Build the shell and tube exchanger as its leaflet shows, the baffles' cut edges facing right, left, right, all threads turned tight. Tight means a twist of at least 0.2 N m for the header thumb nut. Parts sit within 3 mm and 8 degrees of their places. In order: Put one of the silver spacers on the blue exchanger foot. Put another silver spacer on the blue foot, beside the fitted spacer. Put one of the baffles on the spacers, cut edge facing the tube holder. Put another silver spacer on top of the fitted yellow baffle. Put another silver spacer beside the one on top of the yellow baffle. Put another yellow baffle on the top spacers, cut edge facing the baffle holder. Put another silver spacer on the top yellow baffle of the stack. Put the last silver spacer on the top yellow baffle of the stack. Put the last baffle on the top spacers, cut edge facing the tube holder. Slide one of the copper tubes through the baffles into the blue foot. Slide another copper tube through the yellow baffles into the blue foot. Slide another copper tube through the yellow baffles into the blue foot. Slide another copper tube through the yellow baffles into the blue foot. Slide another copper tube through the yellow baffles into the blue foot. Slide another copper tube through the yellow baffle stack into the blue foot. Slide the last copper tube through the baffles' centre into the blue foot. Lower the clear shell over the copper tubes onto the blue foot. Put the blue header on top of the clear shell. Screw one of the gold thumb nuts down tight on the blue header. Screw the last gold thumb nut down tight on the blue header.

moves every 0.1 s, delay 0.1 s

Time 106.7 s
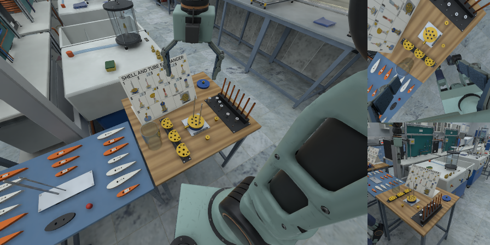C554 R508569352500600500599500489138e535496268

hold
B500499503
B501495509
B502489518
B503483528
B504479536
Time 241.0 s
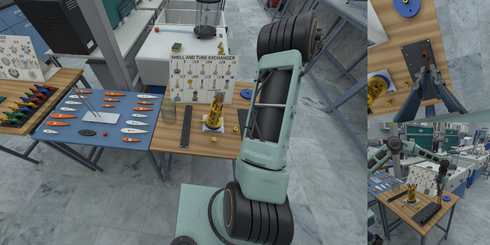C554 R617625387501600500600499490009e555531328

R495462499e494489493
R481459497
R466462494
R456466493
R453469492
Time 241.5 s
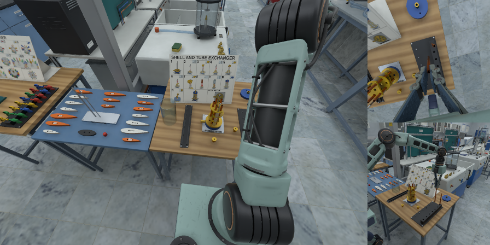C554 R604605384501600501599499490009e545520320

R452471492
R452471492e474481477
R452471492
R452472492
R453472492
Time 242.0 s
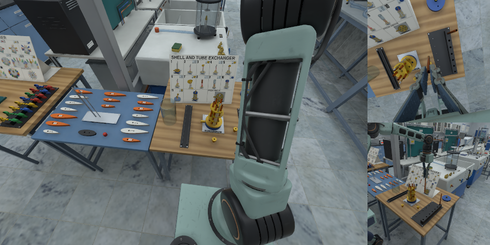C554 R577589380501600501599499490009e531508304

R453472492
R456473493
R462477494
R473483496
R482489498
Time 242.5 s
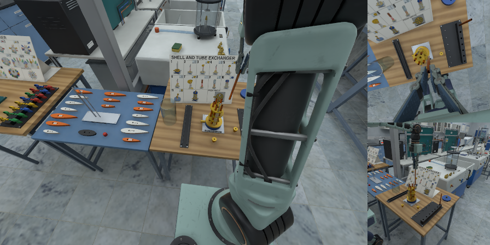C554 R555575376501600500599499490009e527503292

R491495499
hold
hold
R500500500
R500502500
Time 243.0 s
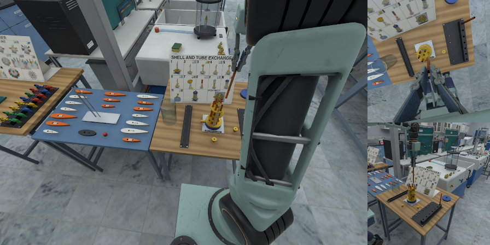C554 R553574376500600500599500490009e527503291

R500510500
R500519501e495503504
R500530501
R500537500
R500534500
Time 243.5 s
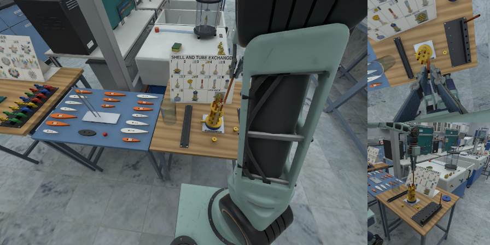C554 R553587376500600500599500490009e525504293

R500529500500500500500
R501531500
R501538500
R500543500
R500544500
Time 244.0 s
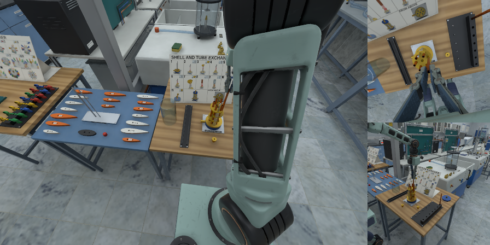C554 R553607376500600499600500490009e523507299

R500538500e493510515
R500529499
R499521499
R500515500
R500509500
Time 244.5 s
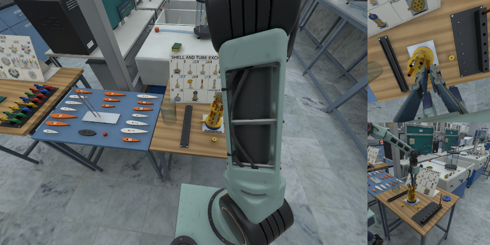C554 R553622376501600500599499490009e521511305

hold
hold
hold
R500500500500500500510
hold
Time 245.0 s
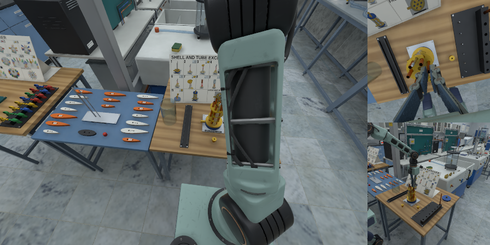C554 R553623376501600500600499490010e521511305

hold
hold
R500499501
R500492501
R502484500
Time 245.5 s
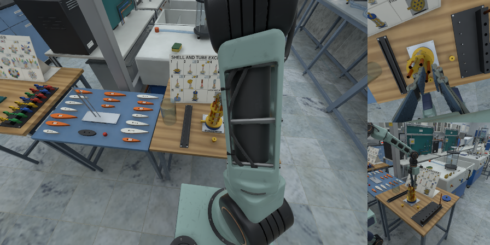C554 R553621376501600500600499490019e521511305

R509478502
R519478506499500500503
R534487511
R547497515500500500500
R553503517
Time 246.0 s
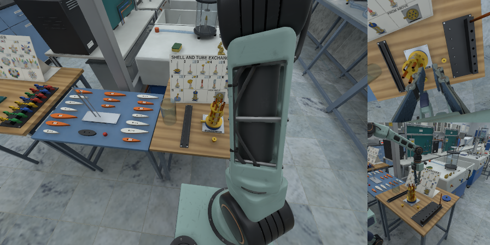C554 R567613380501600499599499490022e527512309

R554504517e523519529
R554504516e525521527
R553504516e529522525
R553503517
R553503517
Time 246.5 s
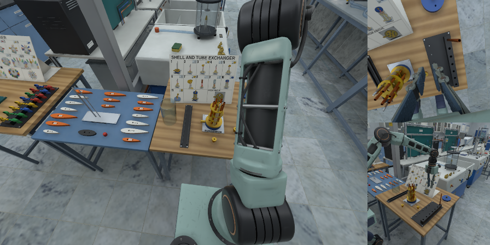C554 R597615390500600499600499490022e543525324

R548503515
R542503513
R530502510
R520501506
R509500503
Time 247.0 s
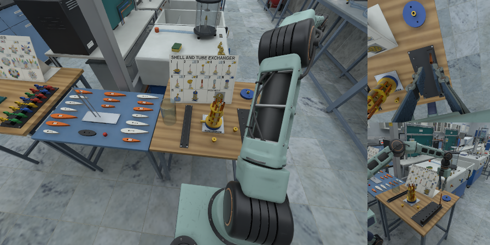C554 R616616396500600499600500490022e557536331

R503500501
R500500501501500500500
hold
R500501500
R500506500
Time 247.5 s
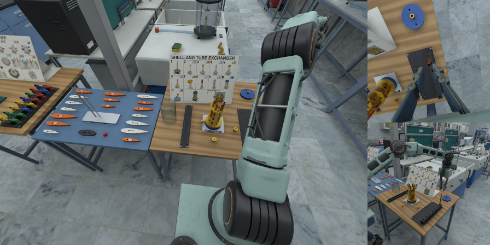C554 R618617397500600500600500490022e560537331

R500513500
R500520500
R500523500
R500522499
R500517500e497507505
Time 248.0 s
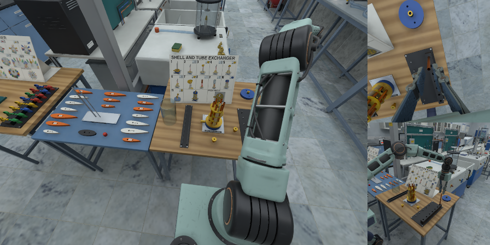C554 R618627397500600500600500490022e560540333

R500508500
R500502500
hold
R500500500500500500478
hold
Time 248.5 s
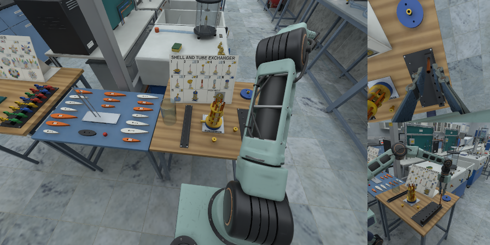C554 R618629397500600500600500490021e559541334

hold
hold
hold
hold
hold
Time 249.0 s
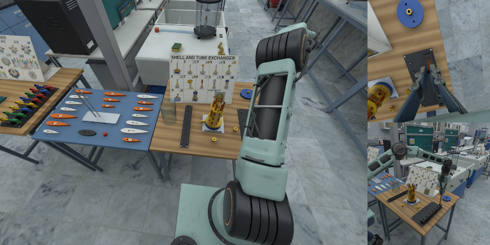C554 R617629397500600500600500490009e559541334

hold
R500490500
R500478500
R499464499
R496453499
R487446497
